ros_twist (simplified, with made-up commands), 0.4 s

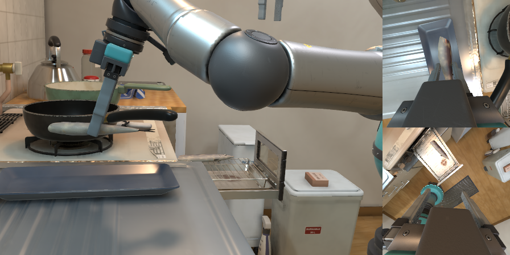R 438 -190 1109, 0 0 -100, 0 -100 0, 80. L 434 411 904, 26 18 -95, 65 -76 4, 30. Camera -108 885 1061, 58 -79 -21, -80 -60 4

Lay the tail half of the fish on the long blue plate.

right_twist: {linear: {x: 0.000, y: 0.000, z: 0.000}, angular: {x: 0.00, y: 0.00, z: 0.00}}
right_gripper: {position: 0.080}
left_twist: {linear: {x: -0.014, y: 0.089, z: -0.123}, angular: {x: 0.18, y: 0.11, z: 0.12}}
left_gripper: {position: 0.028}
